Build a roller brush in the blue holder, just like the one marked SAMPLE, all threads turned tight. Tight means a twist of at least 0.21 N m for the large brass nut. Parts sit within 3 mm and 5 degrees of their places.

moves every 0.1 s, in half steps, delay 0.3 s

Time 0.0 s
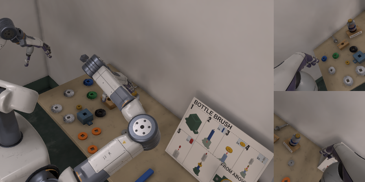C541 R486744531500600500577500564096t515488623i521606624m504606625r487607622l472604602e513711447 L393747592500600500423500436096t515512623i521394624m504394625r487393622l472396602e317754554

hold
R500494500 L500494500
R500482500e500482500 L500482500e500482500
R500464500e500464500 L500464500e500464500
R500450500e500452500 L500452500e500452500
R499446498e498450501 L499446498e501448502
R500450500e498452501 L500448500e501452502
R500456500e500456500 L500456500e500456500
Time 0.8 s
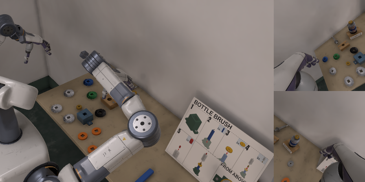C541 R486737531500600500577500564096t515488623i521606624m504606625r487607622l472604602e513705447 L393740592500600500423500436096t515512623i521394624m504394625r487393622l472396602e317747555

R500464500e502460499 L501464502e499462498
R500478500e503472501 L500480500e498476496
hold
hold
hold
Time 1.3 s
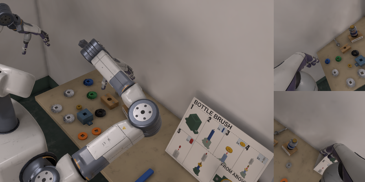C541 R486727531500600500577500564096t515488623i521606624m504606625r487607622l472604602e513694447 L393730592500600500423500436096t515512623i521394624m504394625r487393622l472396602e317737555

hold
L500498500
B500499496
R500500500 B500498486
B500496472
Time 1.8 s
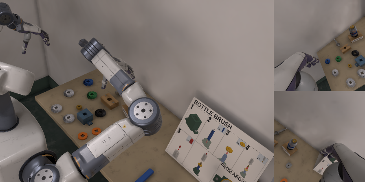C541 R486727531500600500577500564096t515488623i521606624m504606625r487607622l472604602e513694447 L393730592500600500423500436096t515512623i521394624m504394625r487393622l472396602e317737554

B500494458
B500492446
B501490437
B502489430
B502489426
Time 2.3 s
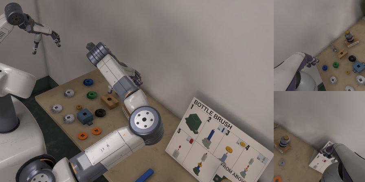C541 R498727518500600500584500554096t515488623i521606624m504606625r487607622l472604602e515694431 L413730589500600500416500446096t515512623i521394624m504394625r487393622l472396602e333737561

B502490426
B503490427
B503490433
B503491440
B504493449
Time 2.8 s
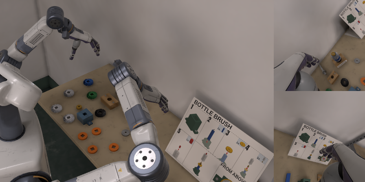C541 R520727483500600500596500530096t515488623i521606624m504606625r487607622l472604602e513694395 L458730574500600500404500471096t515512623i521394624m504394625r487393622l472396602e374736569

B503495461
B502497473
B501499488
hold
hold
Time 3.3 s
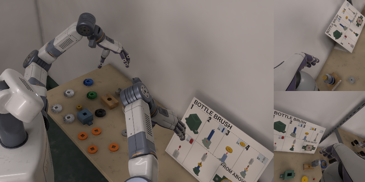C541 R530727459500600501599500513096t515488623i521606624m504606625r487607622l472604602e508694375 L484730560500600500401500487096t515512623i521394624m504394625r487393622l472396602e398736569

hold
hold
hold
hold
hold
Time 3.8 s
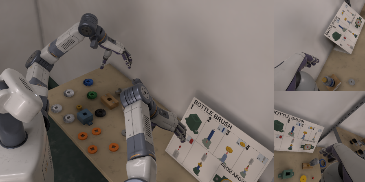C541 R530727458500600500599500512096t515488623i521606624m504606625r487607622l472604602e507694372 L485730559500600500401500488096t515512623i521394624m504394625r487393622l472396602e401737569

hold
hold
Li499500500m500513500r500505501
Li496500500m500539491r500528499l501515506
Li495500500m501556468r501560478l505546502
Li495500500m502547454r502559452l507563478
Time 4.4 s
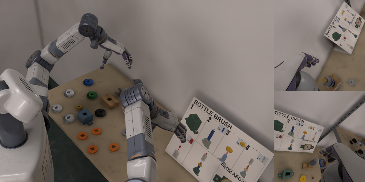C541 R530727458500600500599500512096t515488623i521606624m504606625r487607622l472604602e507694372 L485730559500600500401500488096t515512623i521394624m504394625r487393622l472396602e401737569

Lm502523460r504535447l506548454
Lr502508466l504519457
Lm501501492l500501478
Ll501500496
Lm500500499r500500499l501500498
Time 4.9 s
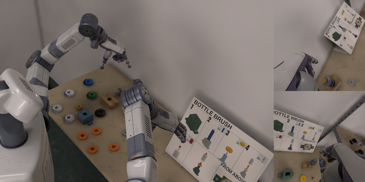C541 R530727458500600500599500512096t515488623i521606624m504606625r487607622l472604602e507694372 L485730559500600500401500488072t515512623i515395624m506456582r490460579l478460584e401737569

Ll501500498
Ll500499498
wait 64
L499520512t500490502i500516502
L499542522500498500500t500488502i500517502
L499558533499490498500t500488501i500515501
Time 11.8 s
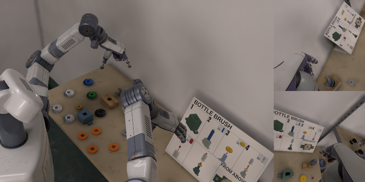C541 R530727458500600500599500512096t515488623i521606624m504606625r487607622l472604602e507694372 L485730559500600500401500488072t515512623i515395624m506456574r490460566l479461560e401737569

L499562538498478496500t500490500i500510500
L498560540496470495500t500491500i500510500
L498558540495464494500t500490500i500511500
L499556542495462494500t500490500i500511500
L501556541495462494500t500491500
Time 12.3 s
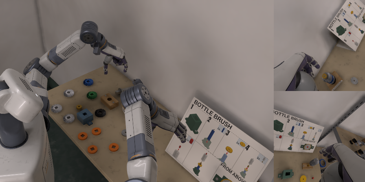C541 R530727458500600500599500512096t515488623i521606624m504606625r487607622l472604602e507694372 L485743567502600498403502475044t515495625i515417626m506456574r490460566l479461560e397748565

L503554545495462494500t500491500i500506500e477526484
L503554545497462493500t500491500i500504500
L503552545497462493500t500499499i500505499
L503552547495462494500t501489498i502514497m500500498r500500498l500500498
L504550549495462494500t500497499i500504499m500501500r499500500l500500499
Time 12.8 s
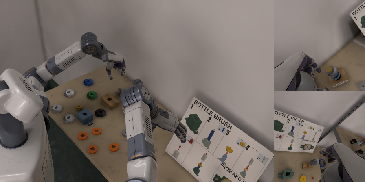C541 R530727458500600500599500512096t515488623i521606624m504606625r487607622l472604602e507694372 L485757578508600495416504446025t515483625i515428626m506456574r490460566l479461560e392755562

L504550549496462495500t500487498i501510498m500500498r500500498l500500498
L504550549498462495500t499501501i499493502m500500501r500500501l500500501
L506548548497462493500i499493501
L507548550495462494500e504504500
L507548550495462494500e508500503
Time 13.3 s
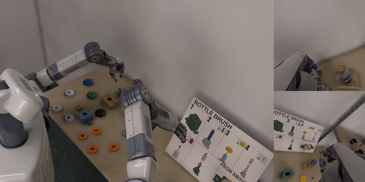C541 R530727458500600500599500512096t515488623i521606624m504606625r487607622l472604602e507694372 L487771591516599495443506418008t515471623i516439624m506456573r490460565l479461559e390761559

L508548551497460493500
L508546551497462493500
L508546551496462495500
L508546551496462495500
L509544551497462493500
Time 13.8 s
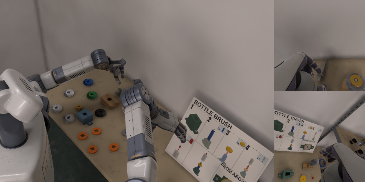C541 R530727458500600500599500512096t515488623i521606624m504606625r487607622l472604602e507694372 L489784605524597498474504403017t515476625i515431625m506456574r490460566l478461560e394762559

L511546550497462493500
L511546550495462494500e541500508
L511546550495462494500
L511548550495462494500
L513548549495462494500
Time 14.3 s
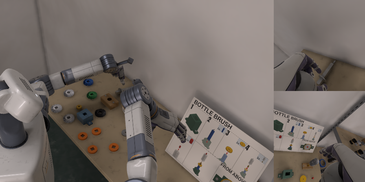C541 R530727458500600500599500512096t515488623i521606624m504606625r487607622l472604602e507694372 L492796618529596502509500400017t515476625i515431625m506456574r490460566l478461560e403762561

L515548548496462495500
L518550545496462495500
L518550540498464495500
L520550535498470495500
L518546525
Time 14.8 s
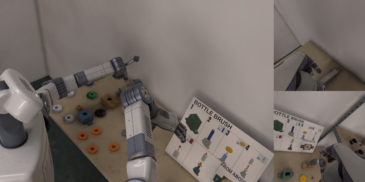C541 R530727458500600500599500512096t515488623i521606624m504606625r487607622l472604602e507694372 L496809631533594508542493409017t515476625i515431625m506456574r490460566l478461560e420766559

L515538515
L508522507500498500500
hold
hold
hold
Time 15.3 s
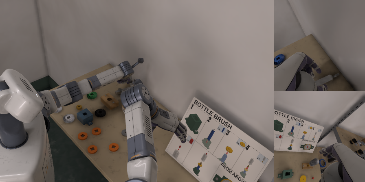C541 R530727458500600500599500512096t515488623i521606624m504606625r487607622l472604602e507694372 L500819637533594511553491416017t515476625i515431625m506456574r490460566l478461560e433768556

L503508503501500502500
L509516505
L511524506502498504500
L507526506
L505524502
L502520499501500502500
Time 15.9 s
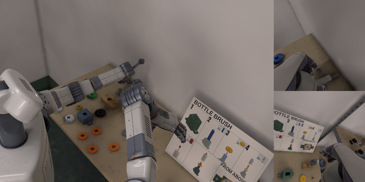C541 R530727458500600500599500512096t515488623i521606624m504606625r487607622l472604602e507694372 L501821638533594512554492416017t515476625i515431625m506456574r490460566l478461560e438767555

L500514500
L501508502
L501504502
hold
hold
